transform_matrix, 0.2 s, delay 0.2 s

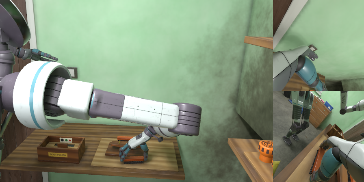R 505 -436 42, 13 4 -99, -28 96 0, 116, tips 23 0 153, 30 138 150, 6 137 151. L 708 157 558, 15 -97 -20, -92 -21 34, 119, tips 21 14 152, 30 -130 154, 6 -130 154. Camera -679 -621 811, 94 15 -29, 17 -98 3
right matrix: -0.951 -0.280 0.129 0.505 -0.277 0.960 0.040 -0.436 -0.135 0.003 -0.991 0.042; gripper: 0.116; thumb: 0.023 0.000 0.153; index: 0.030 0.138 0.150; middle: 0.006 0.137 0.151
left matrix: 0.375 -0.915 0.148 0.708 -0.133 -0.211 -0.968 0.157 0.918 0.344 -0.200 0.558; gripper: 0.119; thumb: 0.021 0.014 0.152; index: 0.030 -0.130 0.154; middle: 0.006 -0.130 0.154

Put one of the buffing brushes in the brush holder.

right matrix: -0.952 -0.270 0.144 0.506 -0.268 0.963 0.031 -0.413 -0.147 -0.009 -0.989 0.077; gripper: 0.102; thumb: 0.025 0.017 0.154; index: 0.030 0.128 0.153; middle: 0.006 0.134 0.151
left matrix: 0.375 -0.915 0.148 0.708 -0.133 -0.211 -0.969 0.157 0.918 0.343 -0.200 0.558
